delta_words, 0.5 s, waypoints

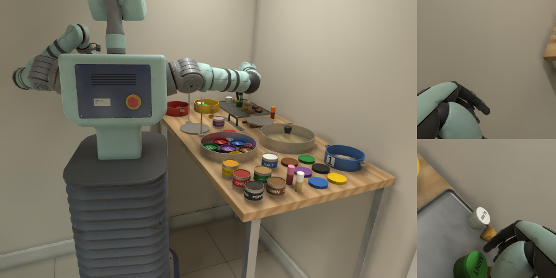R 184 457 1681, 9 100 2, -21 0 98, 31, tips 13 9 105, 13 69 105, 5 37 63. L -504 286 1429, 1 100 0, -4 0 -100, 28, tips 13 -12 104, 13 -67 106, 6 -37 62. Base. Camera 503, 1 38 92, 100 -3 0

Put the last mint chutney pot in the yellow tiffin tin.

R right 1 down 9 tipaway 0 close 5t500505500i500495500m500500500 L right 0 open 1t500500500i500500500m500500500 B500500500
